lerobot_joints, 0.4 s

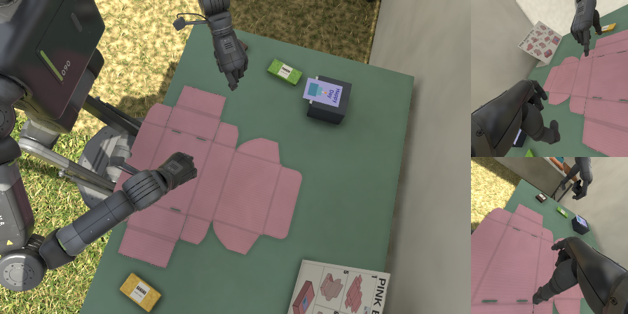R joints 23 47 -36 122 67 -71 -22, 339 -136 144, 0 0 -100, 32 95 -1, 72, tips 15 -12 123, 15 106 124, 6 44 75, -10 40 66, -21 39 60. L joints 29 55 -38 126 61 -59 4, 386 155 198, 7 -11 -99, -66 74 -13, 30, tips 16 -15 111, 16 -77 107, 6 -44 74, -10 -41 66, -21 -39 59. Torso joints 377. Base. Camera 544 -383 1153, -7 32 -94, 96 29 3
{"right_j1.pos": 23.1, "right_j2.pos": 46.6, "right_j3.pos": -36.4, "right_j4.pos": 122.4, "right_j5.pos": 66.7, "right_j6.pos": -71.4, "right_j7.pos": -22.2, "right_grip.pos": 75, "right_thumb_x.pos": 15.2, "right_thumb_y.pos": -12.3, "right_thumb_z.pos": 123.0, "right_index_x.pos": 15.4, "right_index_y.pos": 105.5, "right_index_z.pos": 123.8, "right_middle_x.pos": 6.2, "right_middle_y.pos": 43.6, "right_middle_z.pos": 74.5, "right_ring_x.pos": -9.5, "right_ring_y.pos": 39.9, "right_ring_z.pos": 66.3, "right_little_x.pos": -21.2, "right_little_y.pos": 38.8, "right_little_z.pos": 59.8, "left_j1.pos": 29.1, "left_j2.pos": 55.5, "left_j3.pos": -38.3, "left_j4.pos": 126.0, "left_j5.pos": 60.8, "left_j6.pos": -59.4, "left_j7.pos": 4.2, "left_grip.pos": 32, "left_thumb_x.pos": 16.0, "left_thumb_y.pos": -14.8, "left_thumb_z.pos": 111.0, "left_index_x.pos": 16.1, "left_index_y.pos": -76.5, "left_index_z.pos": 107.4, "left_middle_x.pos": 6.1, "left_middle_y.pos": -44.0, "left_middle_z.pos": 73.9, "left_ring_x.pos": -9.7, "left_ring_y.pos": -40.6, "left_ring_z.pos": 65.9, "left_little_x.pos": -20.8, "left_little_y.pos": -38.9, "left_little_z.pos": 59.2, "t1.pos": 377.3, "forward.pos": 0.0, "left.pos": 0.0, "turn_left.pos": 0.0}

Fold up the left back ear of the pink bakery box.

{"right_j1.pos": 18.9, "right_j2.pos": 44.5, "right_j3.pos": -40.2, "right_j4.pos": 117.0, "right_j5.pos": 64.2, "right_j6.pos": -65.8, "right_j7.pos": -30.0, "right_grip.pos": 75, "right_thumb_x.pos": 14.9, "right_thumb_y.pos": -12.0, "right_thumb_z.pos": 123.1, "right_index_x.pos": 15.4, "right_index_y.pos": 105.7, "right_index_z.pos": 123.9, "right_middle_x.pos": 5.9, "right_middle_y.pos": 43.6, "right_middle_z.pos": 74.5, "right_ring_x.pos": -9.6, "right_ring_y.pos": 40.0, "right_ring_z.pos": 66.3, "right_little_x.pos": -20.8, "right_little_y.pos": 38.7, "right_little_z.pos": 59.9, "left_j1.pos": 27.8, "left_j2.pos": 46.5, "left_j3.pos": -47.3, "left_j4.pos": 116.2, "left_j5.pos": 63.4, "left_j6.pos": -51.9, "left_j7.pos": -16.4, "left_grip.pos": 31, "left_thumb_x.pos": 15.9, "left_thumb_y.pos": -16.2, "left_thumb_z.pos": 106.8, "left_index_x.pos": 16.2, "left_index_y.pos": -77.5, "left_index_z.pos": 107.3, "left_middle_x.pos": 6.1, "left_middle_y.pos": -43.8, "left_middle_z.pos": 74.8, "left_ring_x.pos": -9.7, "left_ring_y.pos": -40.5, "left_ring_z.pos": 66.7, "left_little_x.pos": -20.9, "left_little_y.pos": -38.9, "left_little_z.pos": 60.0, "t1.pos": 377.3, "forward.pos": 0.0, "left.pos": 0.2, "turn_left.pos": 0.0}
